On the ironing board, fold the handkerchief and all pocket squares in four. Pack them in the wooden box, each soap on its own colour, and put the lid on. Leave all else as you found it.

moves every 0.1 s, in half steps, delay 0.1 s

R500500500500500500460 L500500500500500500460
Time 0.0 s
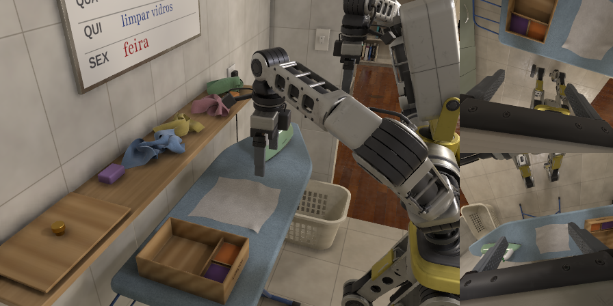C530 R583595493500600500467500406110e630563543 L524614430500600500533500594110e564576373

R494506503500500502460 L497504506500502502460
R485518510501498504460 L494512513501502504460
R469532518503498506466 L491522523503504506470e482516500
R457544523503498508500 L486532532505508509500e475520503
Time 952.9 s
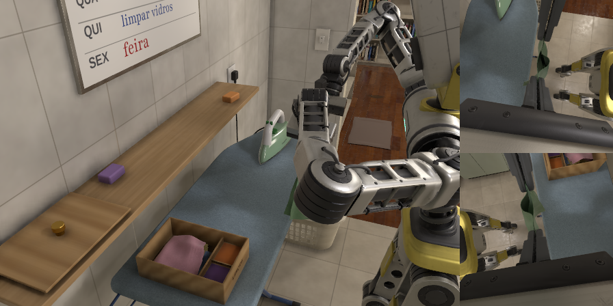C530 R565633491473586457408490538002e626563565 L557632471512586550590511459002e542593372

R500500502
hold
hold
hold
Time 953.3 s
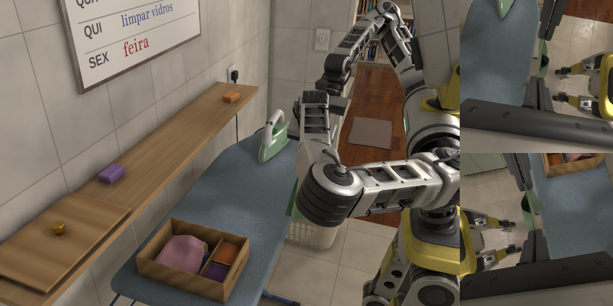C530 R565633491472587459408489539002e626563565 L557632471512585551591510461002e542594371

hold
L500500500500498500500
hold
hold
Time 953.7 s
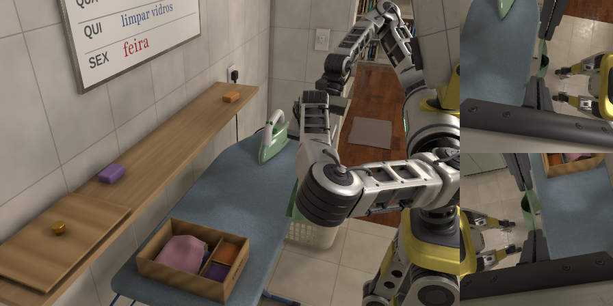C530 R565633491472587459408489539002e626563565 L557632471512585551591510461002e542594371

R500504498 L500504500
R502510498502500498500 L502510500504500499500
R504516499504500499500 L502516498506502497500
R504520499506500499500 L502520498508502497500
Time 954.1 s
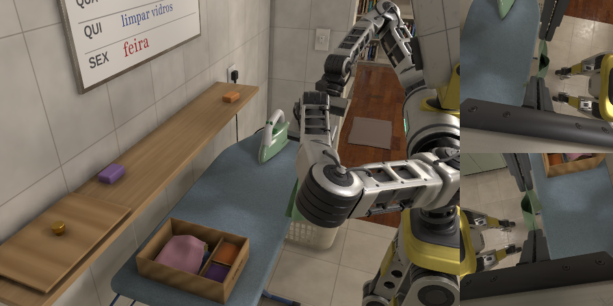C530 R565634491473587459408489539002e625563564 L557633471512585552592510461002e543594371

R504522501506500497500 L502524498511500495500
R504524501506502497500 L502526498511500495500
R502526500506500497500e481502493 L502526498511500495500e511518479
R504526499506500497500e478508497 L504526499511500495500
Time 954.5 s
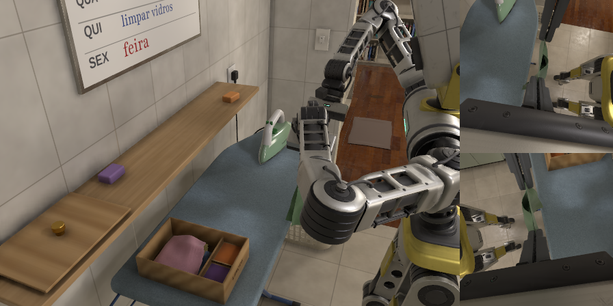C530 R566639491474589463408489538002e622561562 L557639471515580558592510461002e544600367

R504524499506500497500 L502524498511500495500
R504522501506500499500 L503522496510502497500
R502516500504502499500 L503518496508502499500
R502512500502502498500 L502512498504500499500
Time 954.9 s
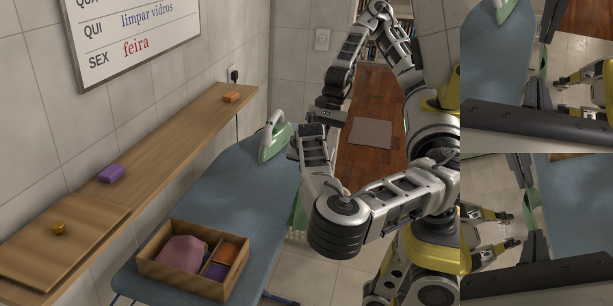C530 R567644490476591467408489538002e618562560 L558644470518575564592511462002e546604363

R502506500502500498500 L500506500502500498500
hold
R500500500
hold
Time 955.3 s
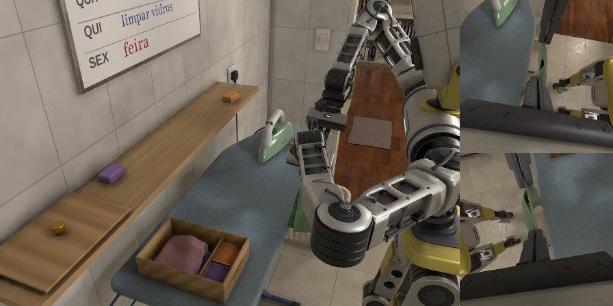C530 R567646490477592469408490538002e617561559 L558646470519573566592511462002e546606362

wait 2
R497500504 L500500502498500502500
R497502506500500502500e502514512 L497502504496498501500
R497506510497500504500e503522521 L495504507494498503500
R494508511496500503500e505524523 L496506512491500505500
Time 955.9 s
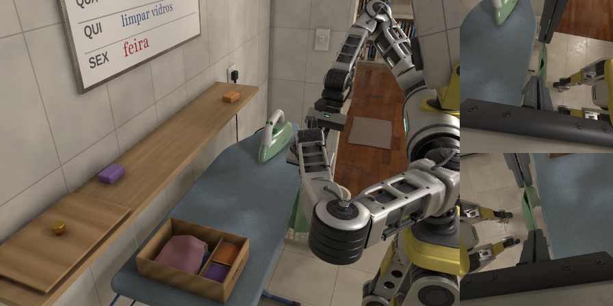C530 R567646491476592469408489538002e617562560 L558646471518575564592511462002e546605363

R492508515496500503500e505526523 L496508514489500507500
R492508515497500504500e507528523 L494510513487498506500
R494508515497500506500e509528523 L494510513489498509500
R496512518497500506500e513528524 L496510516489498509500
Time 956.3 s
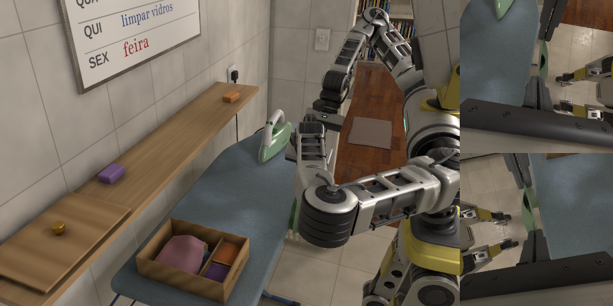C530 R565648494474590466408488538002e618568565 L557648474514581558592512462002e542603369

R496512518497498506500e515530526 L496510518489498509500
R496514518497498506500e515532524 L496514518491498509500
R494514517497500508500e515530522 L496514518491498511500
R494514517497500508500e515528520 L496514516492498511500
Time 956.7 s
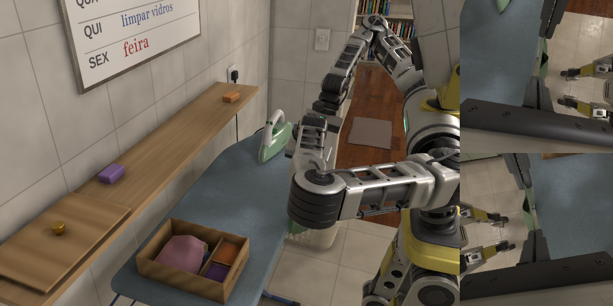C530 R564651498470588464409484538002e621575571 L556651477507585552591515462002e539600377

R496516516499500508500e512526518 L496516516495498509500
R496518514501500508500e508526513 L494518513497498508500
R494518511501500508500e507524511 L492518511499500508500
R495516509501500506500e505526511 L492516511501500506500
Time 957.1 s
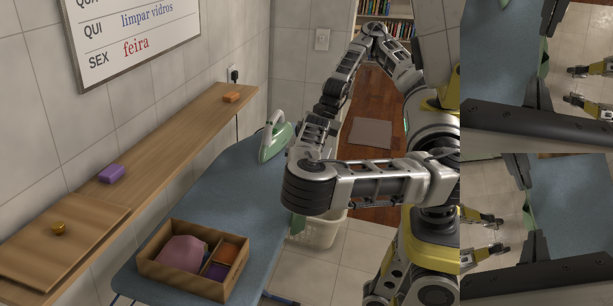C530 R563654501464586463410479538002e624581574 L555654481500587549590520462002e537599384

R495512507501500504500e505520511 L495514509501500506500
R497508506501500504500e503516506 L497510506
R497504504 L500504502500500502500
hold
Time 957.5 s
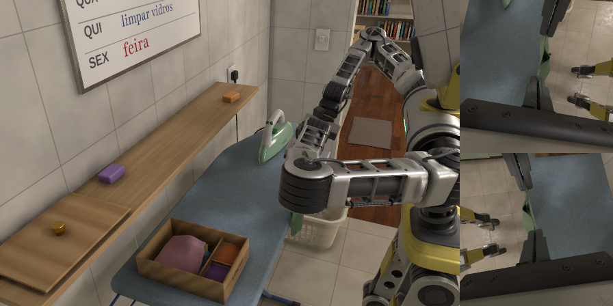C530 R562657503461585464411475538002e625585576 L554657482497587549590524462002e536600386

hold
hold
hold
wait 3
R498508500500500502500 L498510500502500502500
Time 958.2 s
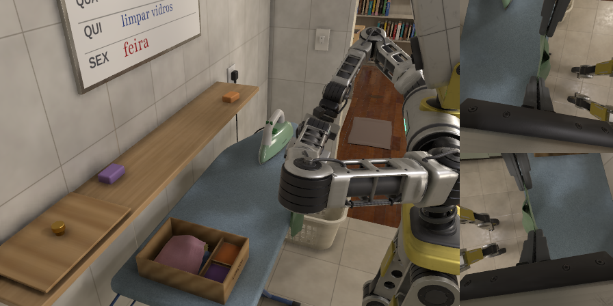C530 R562657503461585464411475538002e625586577 L554657482497587549589524462002e536600386

R496518501501500504500e495522505 L494518501501500504500
R492528503503500506500e493534507 L489528505503500506500
R485534506503500510500 L483534508505500511500
R479536507503500510500 L479538507505500511500
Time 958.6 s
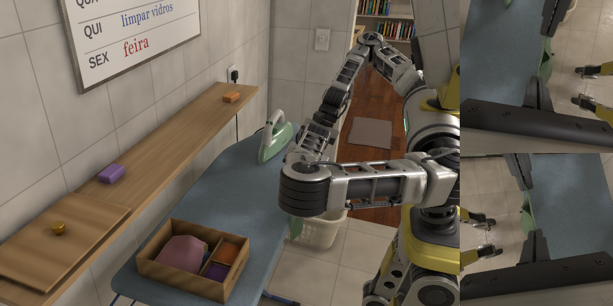C530 R561661503458584465412471537002e624590577 L552661483494586551588528463002e536602386

R477536509505500511500 L477536507505500511500
R473534509505500511500 L473534509505500511500
R470532510505500511500 L468530512503500510500
R466528514503500508500 L464528513503500508500
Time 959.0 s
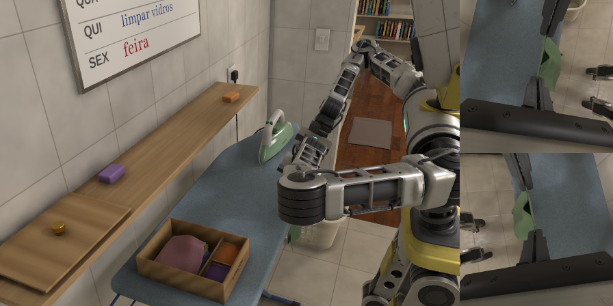C530 R555669505452581468414463536002e621596577 L547669485487584553586537464002e536608387

R461524517503500506500 L462526515503498506500e498510512
R459520517501500506500 L459520517503498506500
R459518517501500504500 L459516517501500506500
R459512519 L460514515
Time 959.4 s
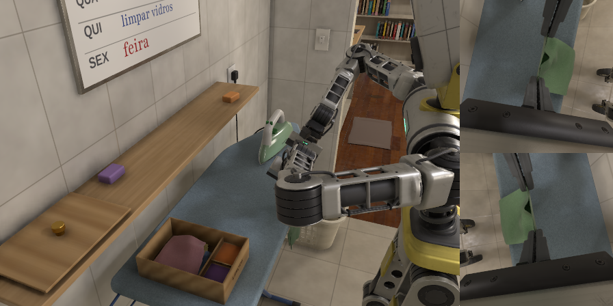C530 R547674509448579469416459535002e617599577 L538674489482582555584542465002e535610389

R457510517e486510496 L457510517
R457508517e485510494 L457508517
R457508519e479500489 L457508517
R455506518e479492489 L457506517
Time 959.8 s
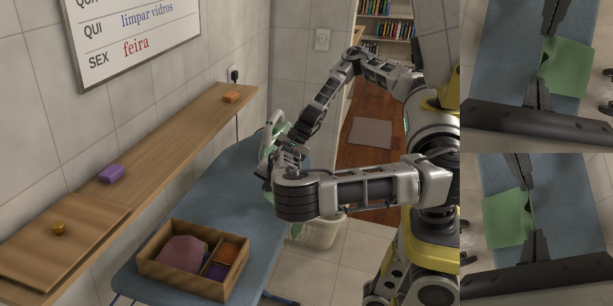C530 R538677513448580469416458535002e613601575 L529677492482582555584542465002e535611393

R457504517e478494487 L457504517
R461506517e481502489 L459504517
R464506515e490514497 L464504515
R472504512 L472504510
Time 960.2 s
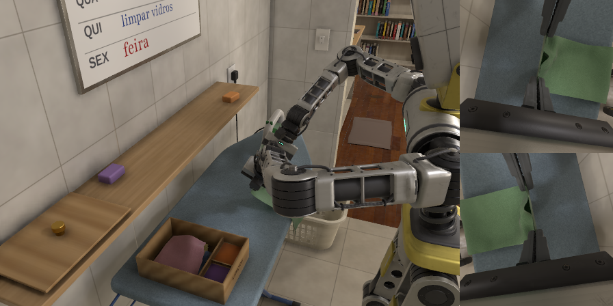C530 R529678517448580469416458535002e608600572 L520678496482582555584542465002e534611397

R481502508 L481502508
R490500503 L489500505
hold
hold
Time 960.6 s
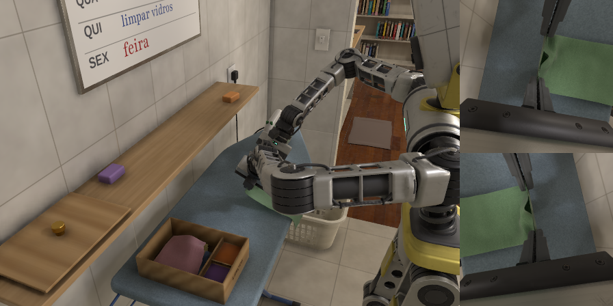C530 R525678518448579469416458535002e607602572 L516678498482582555584542465002e534611399

hold
hold
hold
hold
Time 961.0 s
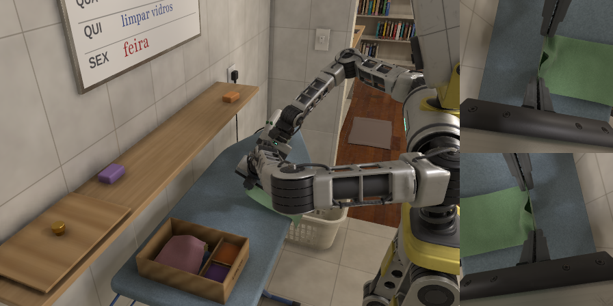C530 R525678518448579469416458535002e607602572 L516678498482582555584542465002e534612399

hold
R496498503 L496500501
R491498505500500502500 L492500503
R491498505 L491500505
